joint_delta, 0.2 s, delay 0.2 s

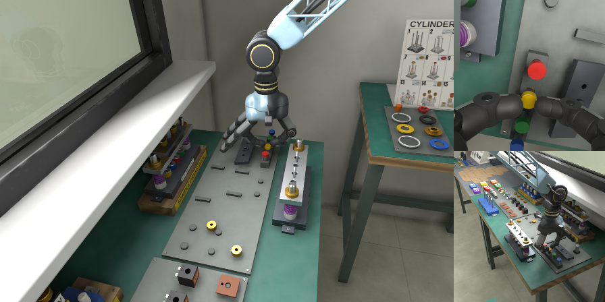R joints 26 62 24 78 -31 47 -11, 833 -164 46, -2 -2 -100, 95 32 -3, 11, tips 0 -19 158, 30 124 157, 0 16 161, -30 125 157. Torso joints 569. Camera 611 511 561, 37 -71 -60, -90 -42 -7

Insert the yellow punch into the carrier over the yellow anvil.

R500499500500501501500489t500508495i500493506m500486493r500493506
